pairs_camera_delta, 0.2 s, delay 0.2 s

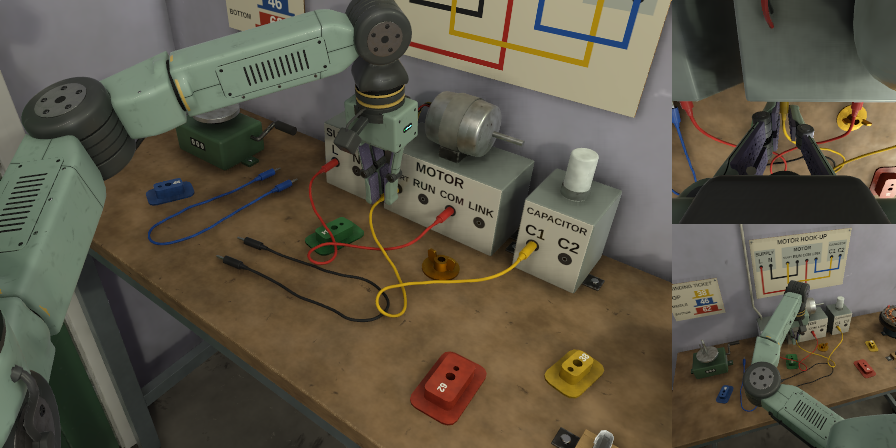R 71 -50 857, 9 74 67, 76 38 -52, 11. Base. Camera 549, -3 -79 -61

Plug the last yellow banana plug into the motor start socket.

position x=+7 y=-5 z=+8 rotation rx=+1.0 ry=+0.4 rz=-0.5 grip=-11 | base forward=+0 left=+0 turn_left=+0.0
